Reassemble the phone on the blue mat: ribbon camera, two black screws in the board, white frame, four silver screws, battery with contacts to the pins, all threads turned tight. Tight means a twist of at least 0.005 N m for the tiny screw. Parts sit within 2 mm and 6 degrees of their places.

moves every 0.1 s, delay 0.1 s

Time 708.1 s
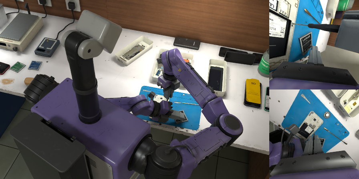C549 R534770478500600500587500550007e574729405 L550784461588547507547412495000e421776469

R499501500500572500500
R499501500500572500500
R499501500500572500500e489522501
R499501501500573500500
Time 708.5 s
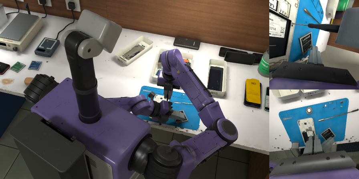C549 R533770478500600500594500465007e571735406 L550784461588547507547412495000e421776469

R499501501500573500500
R499501501500573500500e493510501
R499501501500572500500e497505500
R499501501500572500500e499501500
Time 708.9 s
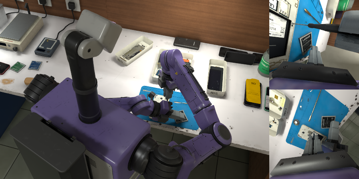C549 R533770478500600500532500405007e568742406 L550784461588547507547412494000e421776469

R500501501500572501500e499502500
R500501501500573501500e500501500
R500501501500573501500e499501501
R500501501500573500500e500500500
